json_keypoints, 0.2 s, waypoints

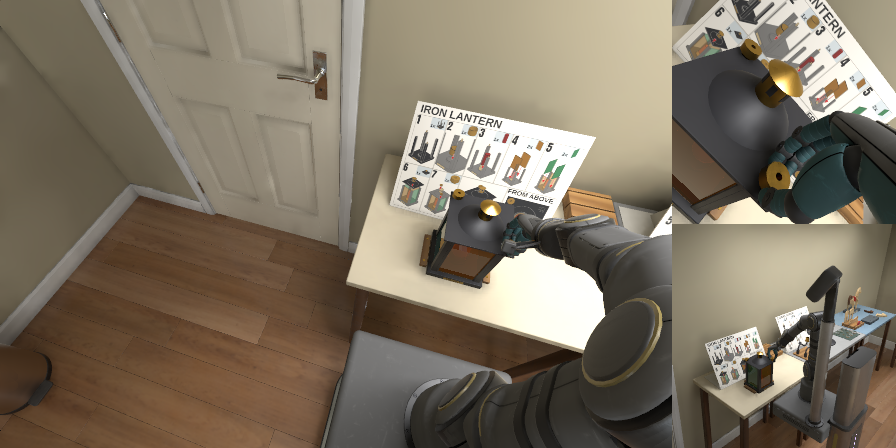R 411 -81 197, -2 0 -100, 100 0 -2, 19, tips 12 25 104, 20 56 105, 5 56 105. Base. Head 16 56. Camera 8 178 747, 54 15 -83, 28 -96 0
{"arm": {"points": [413.3, -81.1, 316.6, 391.9, -81.0, 197.0, 430.5, -81.0, 196.3], "thumb": [12.2, 24.9, 103.9], "index": [20.4, 56.2, 105.2], "middle": [5.3, 55.8, 104.7]}, "base": [0.0, 0.0, 0.000], "head": [0.280, 0.978]}

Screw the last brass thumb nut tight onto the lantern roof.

{"arm": {"points": [412.6, -80.2, 318.5, 400.6, -76.4, 198.6, 423.2, -84.4, 198.5], "thumb": [14.2, 32.5, 102.0], "index": [19.0, 50.0, 103.9], "middle": [5.2, 51.5, 103.5]}, "base": [-0.1, 0.0, 0.000], "head": [0.279, 0.978]}
